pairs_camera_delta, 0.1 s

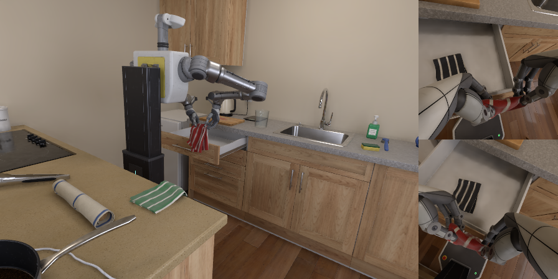R -22 -94 1786, -61 77 -21, 41 53 74, 0, tips 17 42 134, 25 58 135, 6 58 135, -11 53 132. L -98 -98 1832, 12 78 -62, -41 -53 -75, 0, tips 18 -44 133, 25 -59 135, 7 -60 135, -11 -54 132. Base. Camera 1400, 4 -96 -28

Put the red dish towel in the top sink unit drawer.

R: position x=+11 y=+6 z=+18 rotation rx=+0.3 ry=+0.1 rz=-0.1 thumb thumb_x=+0 thumb_y=+5 thumb_z=-2 index index_x=-1 index_y=-3 index_z=-1 middle middle_x=+0 middle_y=-3 middle_z=-1 ring ring_x=+0 ring_y=+0 ring_z=+0 | L: position x=+10 y=+6 z=+17 rotation rx=+0.2 ry=-0.1 rz=-0.1 thumb thumb_x=+0 thumb_y=-8 thumb_z=-3 index index_x=-1 index_y=+6 index_z=-2 middle middle_x=+0 middle_y=+4 middle_z=-2 ring ring_x=+0 ring_y=+0 ring_z=+0 | base forward=+0 left=+0 turn_left=+0.0
